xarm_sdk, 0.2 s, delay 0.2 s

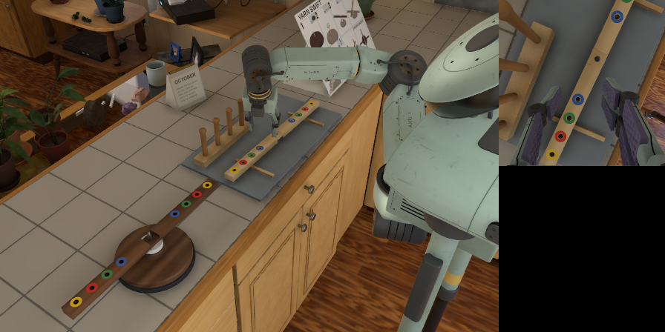R 692 -85 104, 16 -27 -95, -87 -49 -1, 56. Base. Camera -13 738 869, 52 -56 -64, -75 -66 -3
arm.set_servo_cartesian([692.0, -85.1, 104.3, -179.7, -18.2, -60.6])
arm.set_gripper_position(400)
base.move(0.0, 0.0, 0.0)

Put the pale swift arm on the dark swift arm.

arm.set_servo_cartesian([693.3, -104.4, 93.8, -179.8, -18.8, -82.2])
